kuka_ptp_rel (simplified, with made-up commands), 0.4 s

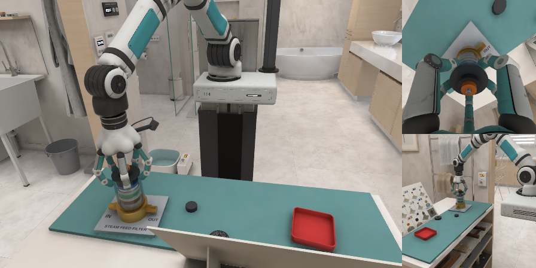R joints 17 39 88 0 53 -11, 635 -179 152, 0 0 -100, 99 -10 0, 67, tips 0 -41 146, 39 -13 146, 25 33 146, -24 34 146, -39 -13 146. Torso joints 753. Base. Camera 1131 152 553, -86 -21 -46, -22 98 -4

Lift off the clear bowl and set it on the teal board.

PTP_REL {A1 -0.03, A2 -4.29, A3 -1.29, A4 0.02, A5 5.58, A6 -0.01}
GRIP(51.9)
